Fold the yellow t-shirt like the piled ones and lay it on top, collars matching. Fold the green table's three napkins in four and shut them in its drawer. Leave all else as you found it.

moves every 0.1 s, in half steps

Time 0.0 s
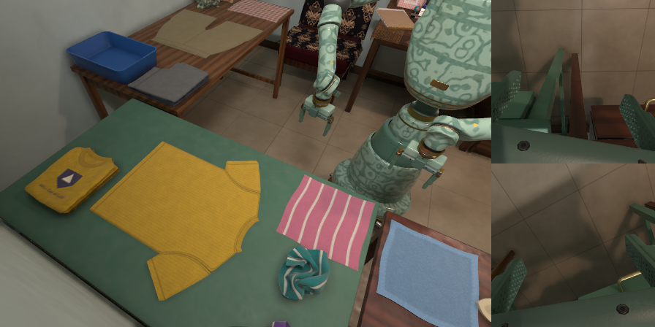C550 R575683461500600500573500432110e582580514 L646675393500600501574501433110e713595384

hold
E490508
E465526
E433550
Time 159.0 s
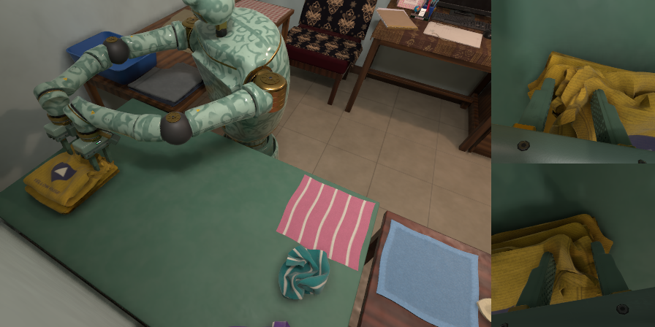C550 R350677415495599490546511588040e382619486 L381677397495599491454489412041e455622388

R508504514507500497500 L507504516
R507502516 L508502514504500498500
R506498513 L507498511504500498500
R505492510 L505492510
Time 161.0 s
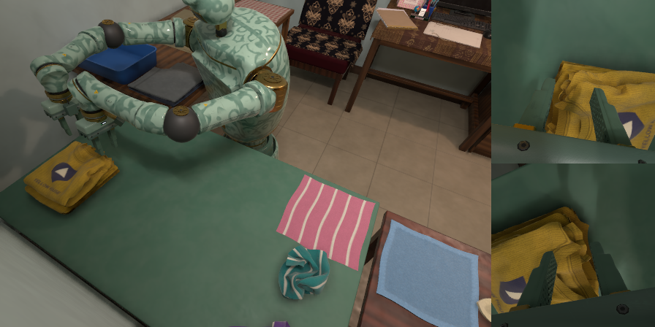C550 R355659423495599491557510581039e378608496 L392658398494599490447488416040e463610377

R516486528504514498497 L547494477506514494496
R518486532504514498500 L552498473505516496500
R519486538504514498500 L555500471505516496500
R522488541502514497500 L555500471503516495500
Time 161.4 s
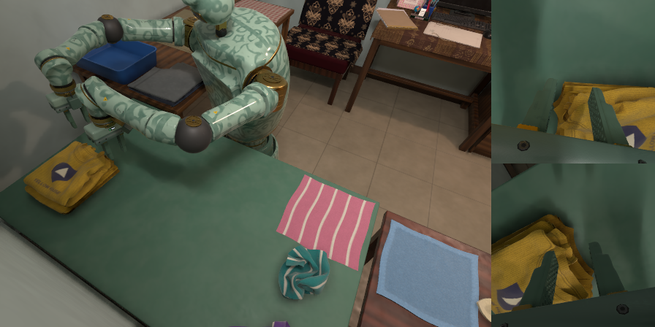C550 R358657429496600494566507575036e376606502 L402657392495600494438492422036e472610369

R524490545502514497496 L556500469503516495496
R525492548505512496500 L556498466504516498500
R525494551505512496500 L557498464504516498500
R527494552504512498500 L557500464503516495500
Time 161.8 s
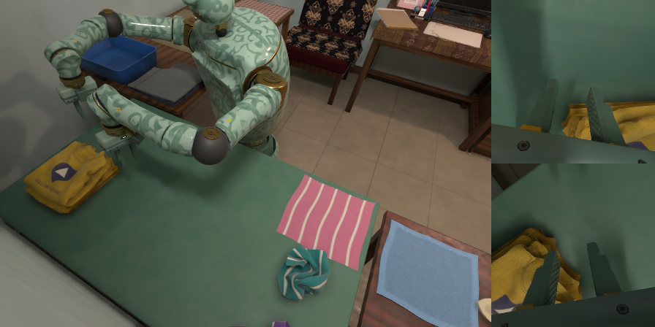C550 R363655439498600497573504569032e374605512 L414657385497600497429495430032e483611361

R524494552504512498497 L554500465503514495497
R523496551504512498500 L551500466502514497500
R522498549502510497500 L549500466502512497500
R520498545502508497500 L542498469502510497500
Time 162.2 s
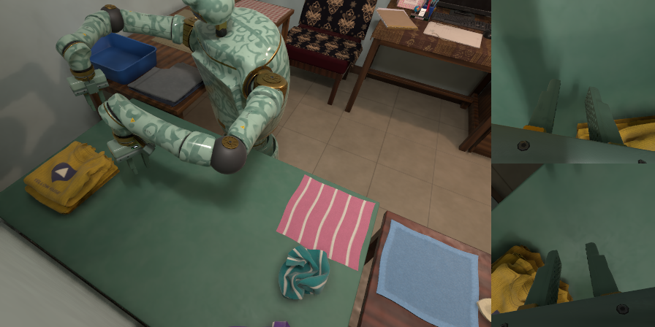C550 R368655450499600499578502562029e372605522 L425657378499600499422499437029e493613356

R517498538502508497500 L534498474504508498500
R513498522 L521498485
L508500495500502500500
R502500501 L500498500
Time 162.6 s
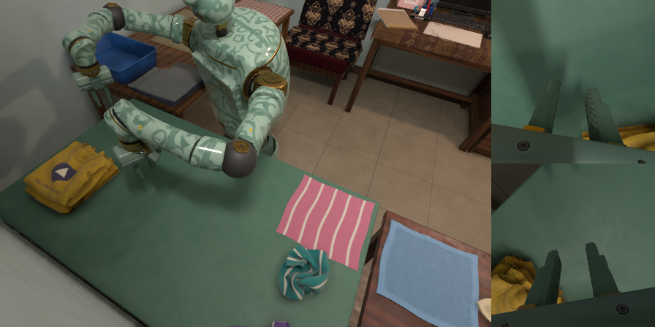C550 R370654455500600499580500559029e372606526 L429657374500600501420500441029e498613354

hold
hold
hold
B499501501
B497505503
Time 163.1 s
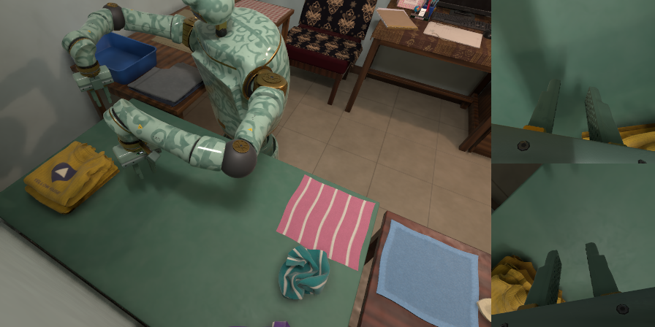C550 R370655455500600500580500560029e372606526 L429657374500600500420500441029e499613354

B494511506
B491517510
B488523514
B485529518
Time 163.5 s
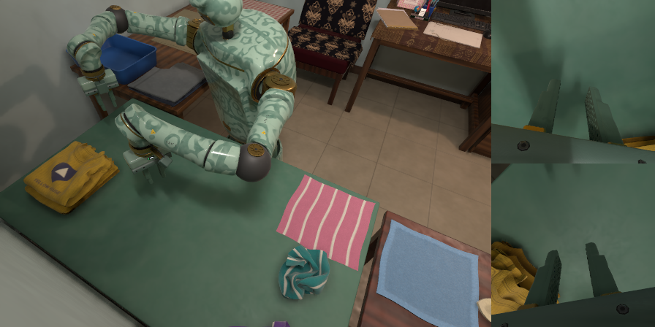C550 R378655448500600500579500562029e378606519 L439657369500600500421500438029e509613350

B482534520
B479538523
B477541525
B475545528
